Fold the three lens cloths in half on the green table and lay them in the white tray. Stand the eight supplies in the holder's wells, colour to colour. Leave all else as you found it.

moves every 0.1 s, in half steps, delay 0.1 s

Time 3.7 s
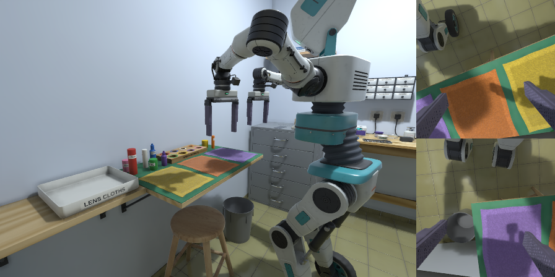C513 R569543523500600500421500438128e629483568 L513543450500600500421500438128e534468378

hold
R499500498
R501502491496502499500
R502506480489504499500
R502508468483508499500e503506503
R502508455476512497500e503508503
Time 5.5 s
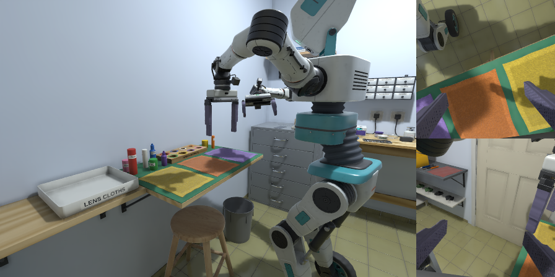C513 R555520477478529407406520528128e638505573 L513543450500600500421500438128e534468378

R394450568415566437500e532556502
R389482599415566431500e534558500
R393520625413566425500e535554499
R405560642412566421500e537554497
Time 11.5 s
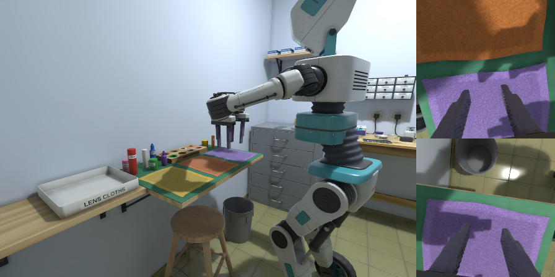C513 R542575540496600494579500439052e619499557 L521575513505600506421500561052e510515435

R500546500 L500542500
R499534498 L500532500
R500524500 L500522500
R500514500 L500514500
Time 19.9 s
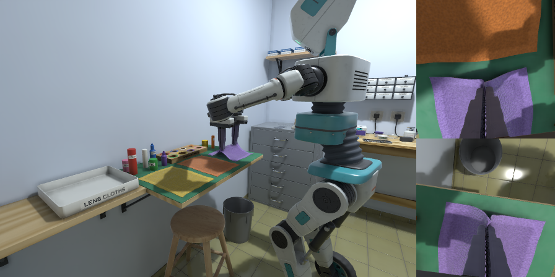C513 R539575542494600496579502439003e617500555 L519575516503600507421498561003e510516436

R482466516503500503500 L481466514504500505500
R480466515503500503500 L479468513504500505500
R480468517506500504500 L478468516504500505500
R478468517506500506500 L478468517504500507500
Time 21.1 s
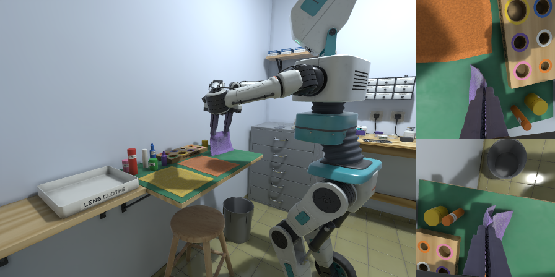C513 R527557551482598505578517440003e614491552 L506558525491598516422483561003e508509441

hold
hold
hold
hold
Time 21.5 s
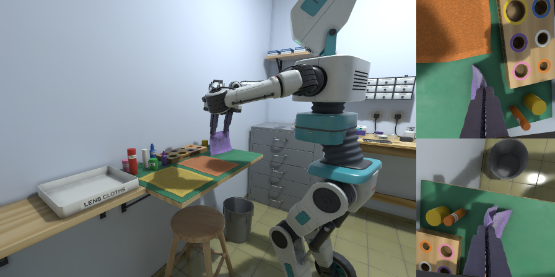C513 R527557552482598505578518440003e614491552 L506557525491598516422483561003e508509442

hold
hold
hold
hold
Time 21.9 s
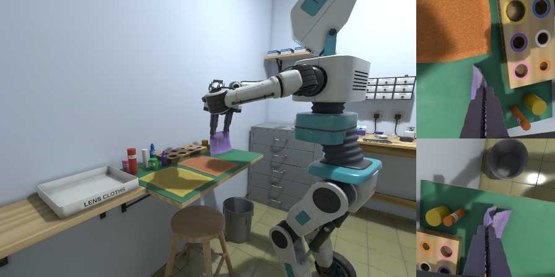C513 R527557552482598505578518440003e614491552 L506557525491598516422483561003e508509442

hold
hold
hold
hold
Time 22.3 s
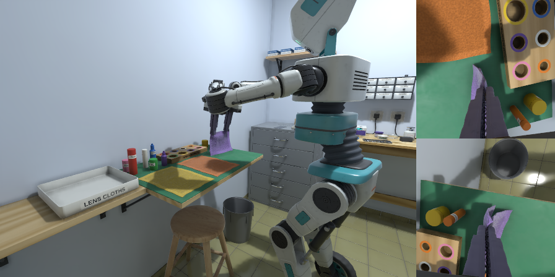C513 R527557552482598505578518440003e614491552 L506557525491598516422483561003e508509442

hold
hold
hold
hold
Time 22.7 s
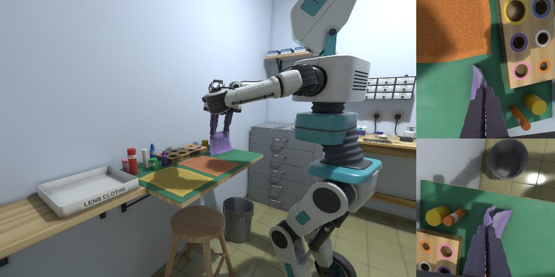C513 R527557552482598505578518440003e614491552 L506557525491598516422483561003e508509442

hold
R498494501 L498494501501500502500
R497486503501500502500 L496486501503500503500
R497482503503500503500 L496482501503500503500
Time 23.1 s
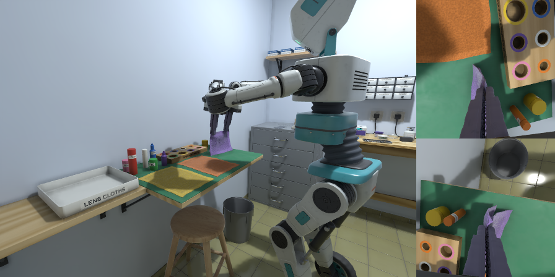C513 R527557552482598505578518440003e614490552 L506557525490598516422482561003e508509441

R501482502504500505500 L498482501503500503500
R507490496504500505500e515486520 L507490496504500505500
R515498489504500505500 L515498489504500505500
R522502484504500505500 L522504483504500505500
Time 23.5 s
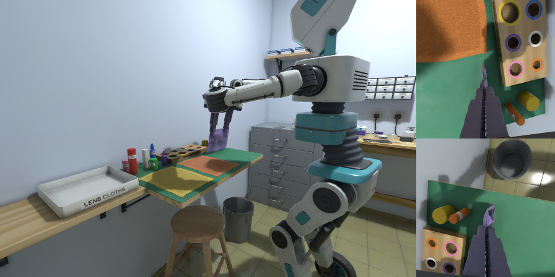C513 R527554552479597508577522441003e616488555 L506554525488597519423479560003e508508440

R524504482504500505500 L522504483504500505500
R522508483504500505500 L520508483504500505500
R519512486506500504500 L518512484504500505500
R515514489503500503500 L515514487504500505500
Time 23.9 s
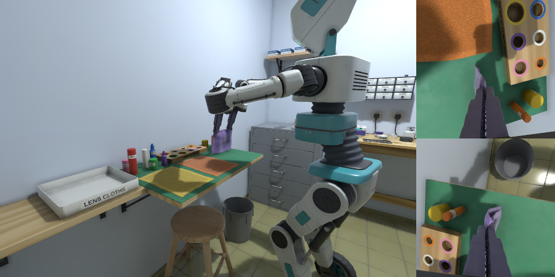C513 R532555548474596511576527441003e622488561 L511555522484596522424474559003e508509435

R514514491503500503500 L513514489502500506500
R510514493 L510512493
R507510496 L505508496501500502500
L501504497
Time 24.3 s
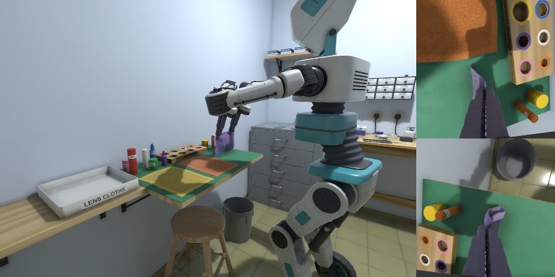C513 R535558546472595513576531442003e624489564 L514558519480595524425470559003e508510432

hold
R500500500 L500500500
hold
hold
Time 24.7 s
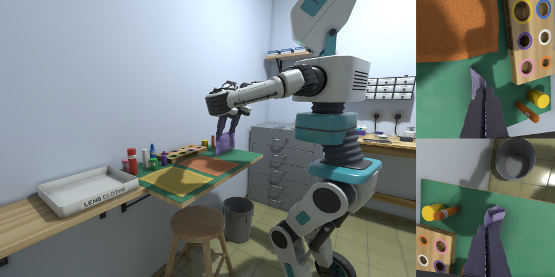C513 R535558546472595513576530442003e624489564 L514558519480595524425469559003e508510432

hold
hold
hold
hold
